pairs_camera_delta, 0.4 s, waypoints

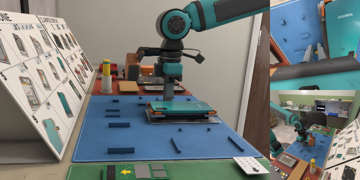R 99 33 719, -3 96 27, 10 27 -96, 17. Camera 240, 3 -96 -26

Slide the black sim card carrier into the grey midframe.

position x=-1 y=-41 z=-11 rotation rx=+0.6 ry=-20.4 rz=-5.7 grip=-3
